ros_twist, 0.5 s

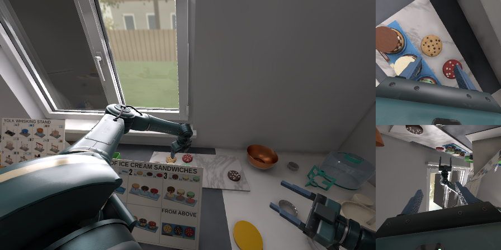R 477 -27 211, 19 97 -16, -94 14 -30, 80. L 511 462 85, 7 34 -94, 98 -20 0, 80. Base. Head 39 30. Camera 100 57 616, 67 54 -50, 63 -78 0

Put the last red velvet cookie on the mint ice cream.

right_twist: {linear: {x: 0.000, y: 0.000, z: 0.000}, angular: {x: 0.00, y: 0.00, z: 0.00}}
right_gripper: {position: 0.080}
left_twist: {linear: {x: 0.100, y: -0.046, z: -0.051}, angular: {x: 0.00, y: 0.01, z: -0.44}}
left_gripper: {position: 0.080}
cmd_vel: {linear: {x: 0.000, y: 0.000}, angular: {z: 0.000}}
head: {pan: 0.00, tilt: 0.00}
